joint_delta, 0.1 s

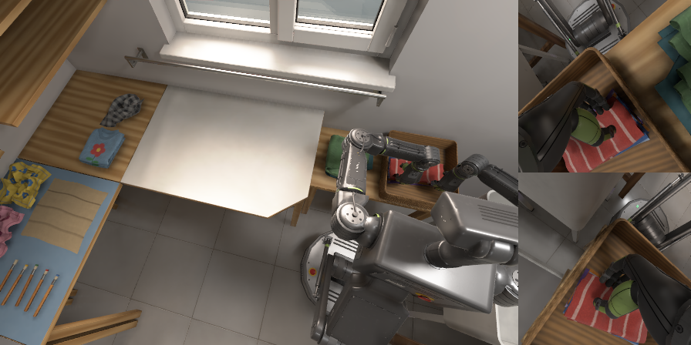R joints 77 37 -94 94 79 -79 -131, 504 -169 743, 59 11 -80, -79 -13 -60, 29, tips 15 25 124, 21 69 125, 4 69 126, -13 68 121, -28 70 109. L joints 81 12 -99 87 82 -78 -94, 467 15 745, 58 10 -81, 80 13 59, 29, tips 15 -25 124, 21 -69 125, 4 -68 125, -12 -68 121, -28 -71 109. Torso joints 325. Base. Camera -202 354 1887, 33 22 -92, 41 -91 -7

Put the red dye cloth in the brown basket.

R502498499502506489503499t500500500i500500500m500500499r500500500l500500500 L499501506499515492494499t500500500i500500500m500500500r500500500l500499500
